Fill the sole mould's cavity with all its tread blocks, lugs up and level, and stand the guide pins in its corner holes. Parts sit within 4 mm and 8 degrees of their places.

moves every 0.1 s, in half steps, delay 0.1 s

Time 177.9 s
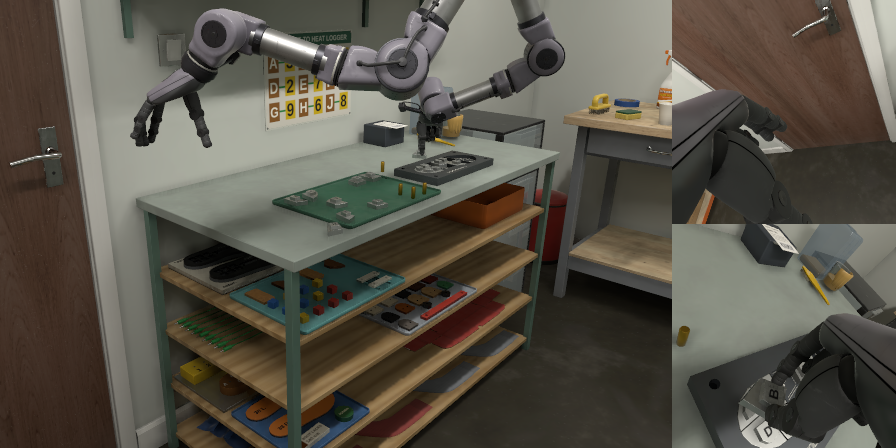C521 R565617718498600504524496597009t514531624i522563626m505545563r488543556l472540551e631541665 L422569531500600500598500480096t515512623i526395624m505394625r484394622l460398603e525536528

R572502544499568498500t503508498l500501500
R567502542499564498500
R559508539497556497500
R551516533499548496500
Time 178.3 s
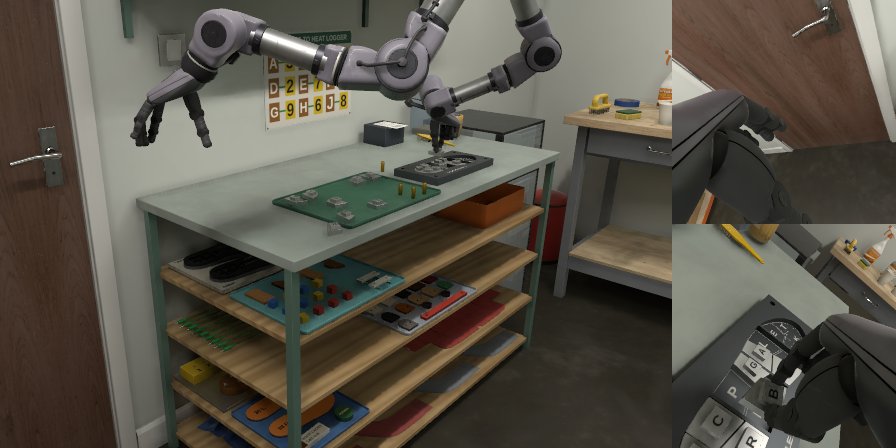C521 R579618727500600504565497576009t516531624i522563626m505545563r488543556l472540551e633539678 L422569531500600500598500480096t515512623i526395624m505394625r484394622l460398603e525536528

R534530521500532497500
R515538508499516498500
R504538502
R501528502
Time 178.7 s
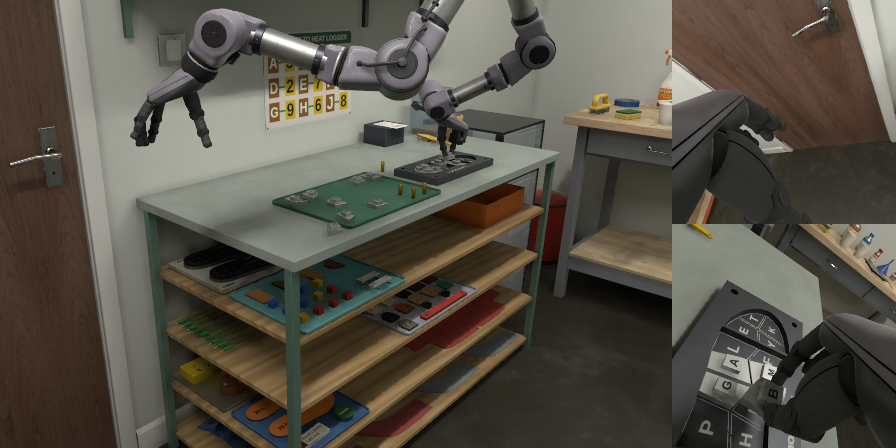C521 R587623732502600503582497557009t516530624i522563626m505545563r488543556l472541551e631538684 L422569531500600500598500480096t515512623i526395624m505394625r484394622l460398603e525536528

R500516500t500509498i499491497
hold
R500500500
hold
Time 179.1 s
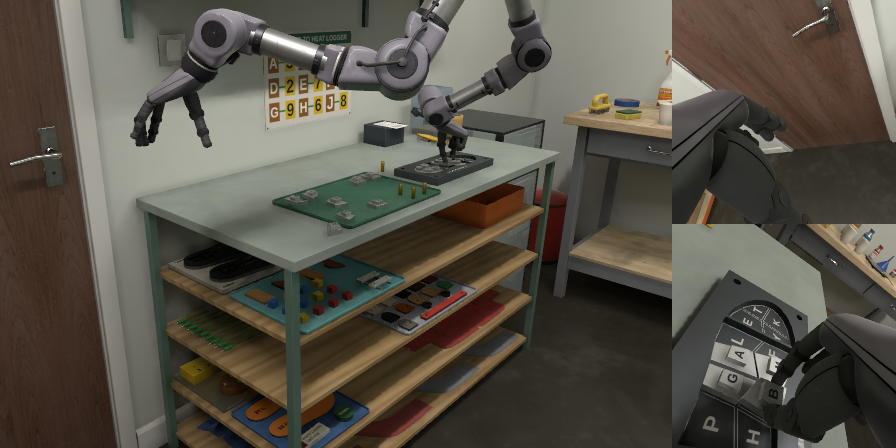C521 R587627732502600503582497557009t515531624i522563626m505545563r488543556l472541551e628540683 L422569531500600500598500480096t515512623i526395624m505394625r484394622l460398603e525536528

hold
R502500499
R502502499
R502506499
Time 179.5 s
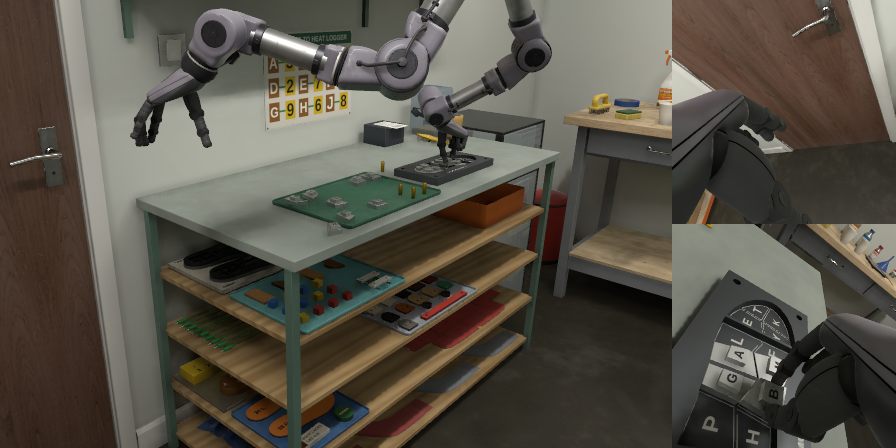C521 R587627732502600503582497557009t515531624i522563626m505545563r488543556l472541551e628540683 L422569531500600500598500480096t515512623i526395624m505394625r484394622l460398603e525536528

R502508499
R503510500
R504510502
R504510502
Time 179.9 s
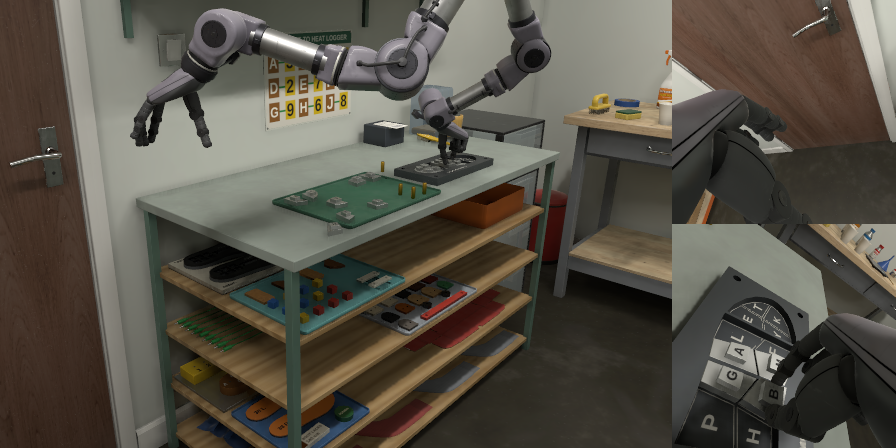C521 R588629732502600503582497557009t515531624i522563626m505545563r488543556l472541551e628540683 L422569531500600500598500480096t515512623i526395624m505394625r484394622l460398603e525536528

R504508502
R501506502
R501506502
R503504500
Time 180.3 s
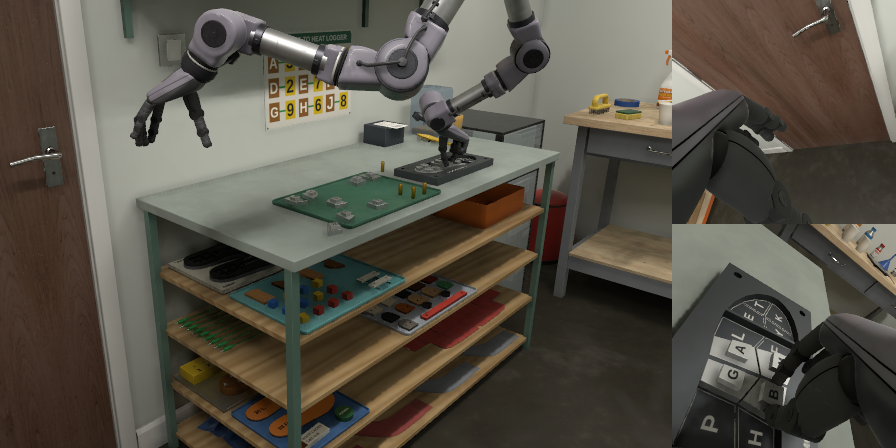C521 R588631732502600503582497557009t514531624i522563626m505545563r488543556l472541551e627541682 L422569531500600500598500480096t515512623i526395624m505394625r484394622l460398603e525536528

R506502500
hold
Rt503510497i499493498
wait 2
Rt501505499i499497499
Rt499500500i500501500
Rt500499500
Ri500501500
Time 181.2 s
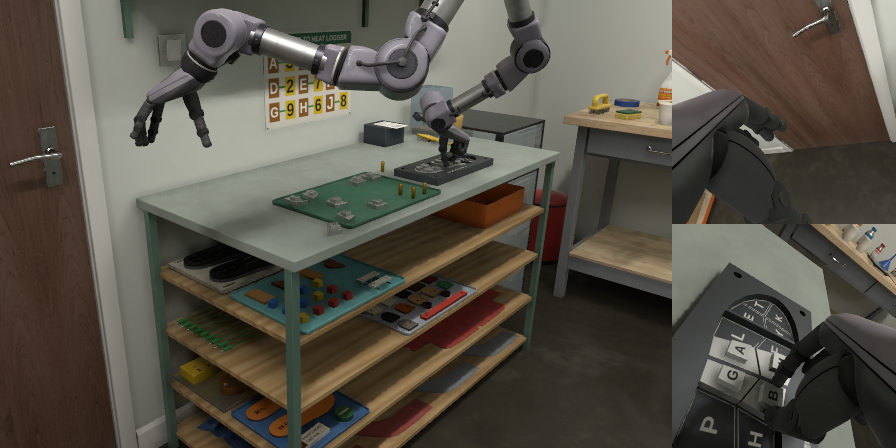C521 R589631732502600503582497557010t514528625i522562625m505545563r488543556l472541551e627540682 L422569531500600500598500480096t515512623i526395624m505394625r484394622l460398603e525536528

Rt500499500i500502500
hold
Rt500498500i500504500
hold
Rt500498500i500504501
R500498500
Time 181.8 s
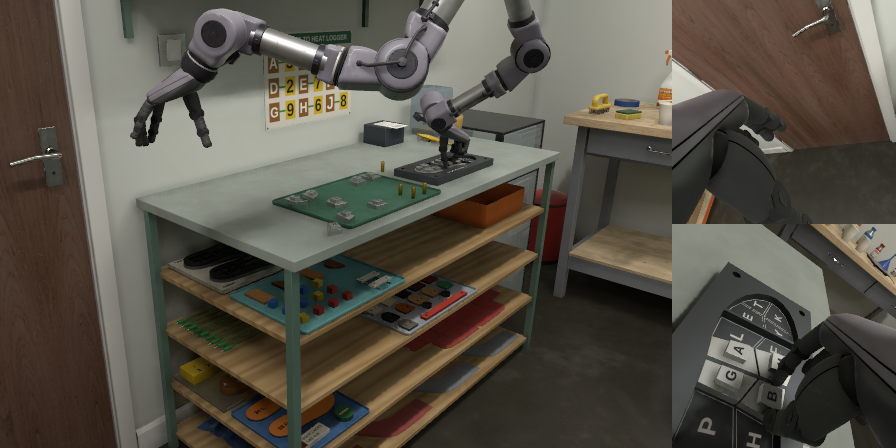C521 R589631732502600503582497557014t514526625i522565625m505545563r488543556l472541551e628540682 L422569531500600500598500480096t515512623i526395624m505394625r484394622l460398603e525536528

R500492500
R500486500i500501500
R500476500i500499500m500499503r500499502l500499502
R500468500t501501500m500499506r500498506l500499504
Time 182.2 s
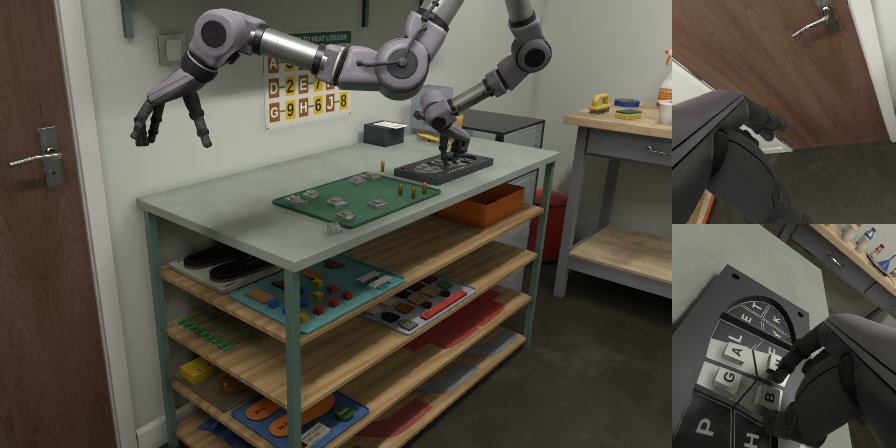C521 R589629732502600503582497557017t514525625i522567626m505545563r488543556l472541551e628540683 L422569531500600500598500480096t515512623i526395624m505394625r484394622l460398603e525536528

R500462500r500498508l500499504
R500462500m500500506r500498506l500499505
R500470500m500500505r500499504l500499504
R500486500m500499505r500500503l500499504
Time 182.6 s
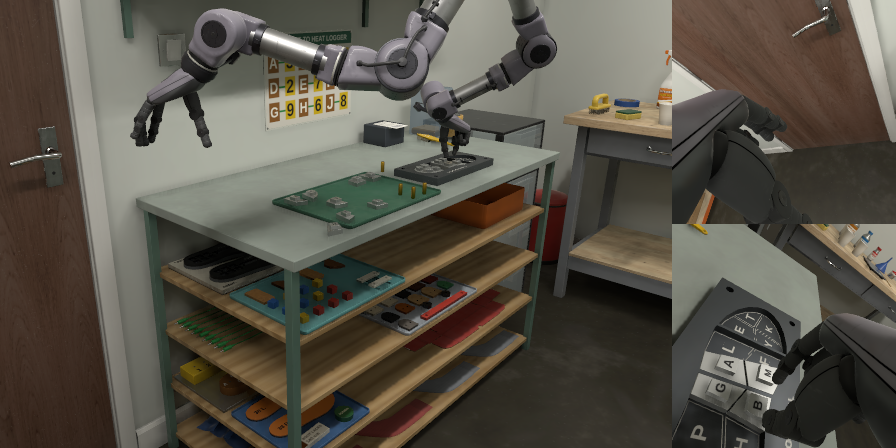C521 R589622732502600503582497557015t515526625i522566626m505544569r489540563l473539555e632537685 L422569531500600500598500480096t515512623i526395624m505394625r484394622l460398603e525536528

R500496500l500499502
hold
hold
B501504505
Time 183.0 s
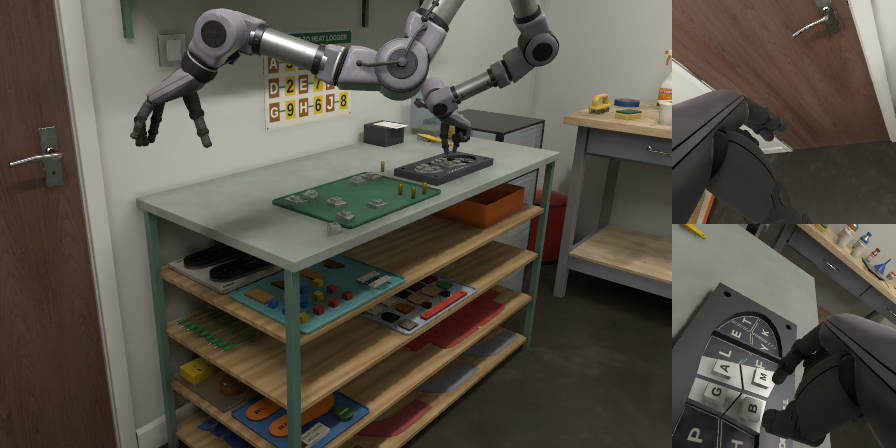C521 R589620732502600503582497557014t515526625i522566626m505543574r489540566l473538559e633536686 L422569531500600500598500480096t515512623i526395624m505394625r484394622l460398603e525536528

B505515518
B510531537
B514545554
B516552563
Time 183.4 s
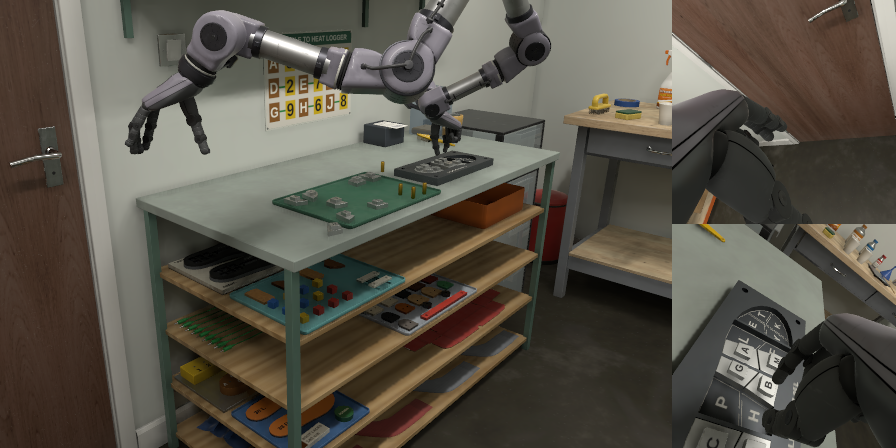C521 R577620725502600503578497563014t515526625i522566626m505543574r489540566l473538559e627536683 L423570514500600500599500487096t515512623i526395624m505394625r484394622l460398603e526536521

B516552563
B514545554
B510533540
B505516520
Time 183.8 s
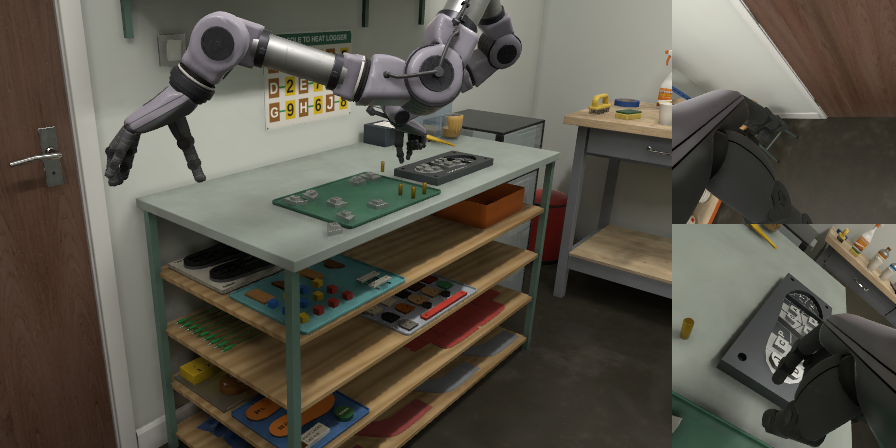C521 R547620702501600503566497575014t515526625i522566626m505543574r489540566l473538559e603536669 L432569467500600500600500504096t515512623i526395624m505394625r484394622l460398603e532536491

hold
hold
hold
hold
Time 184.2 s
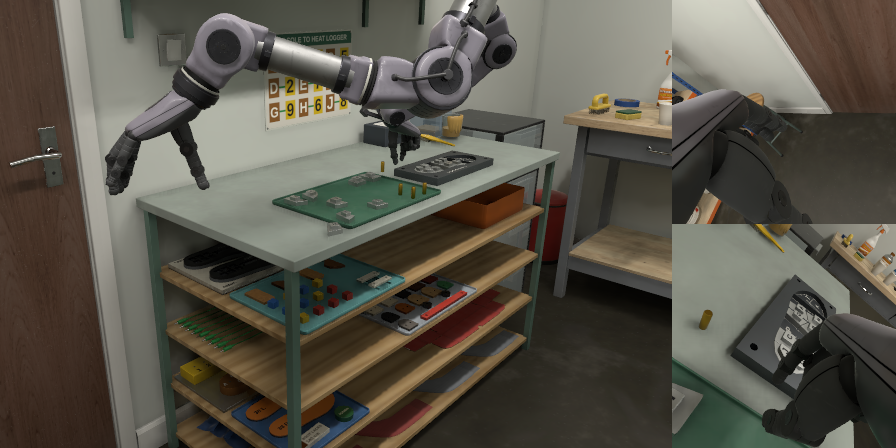C521 R544620700501600504565496576014t515526625i522566626m505543574r489540566l473538559e599536666 L433569463500600500600500506096t515512623i526395624m505394625r484394622l460398603e534536486

hold
hold
R487500490500502500500
R469500479500504500500
